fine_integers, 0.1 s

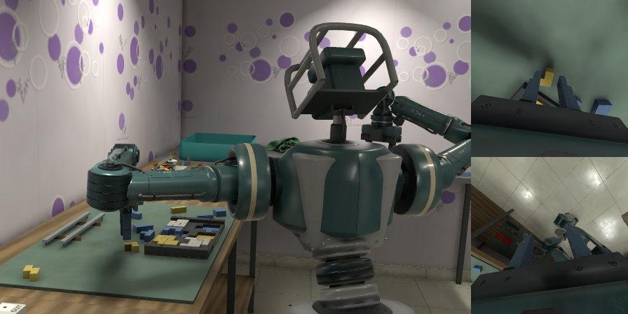R 341 -271 221, -1 0 -100, -78 -62 0, 57. L 245 490 58, 0 0 -100, 99 16 0, 30. Base. Camera -1118 485 499, 96 -20 -17, -20 -98 3
34141,-27106,22097,28300,-13599,-92,5729,24547,49045,5842,20313,23965,-88,3045,0,0,0

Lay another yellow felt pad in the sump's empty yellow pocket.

34138,-27109,22083,28296,-13597,-94,5729,24593,49135,5756,20270,24099,-42,3045,6,-4,1
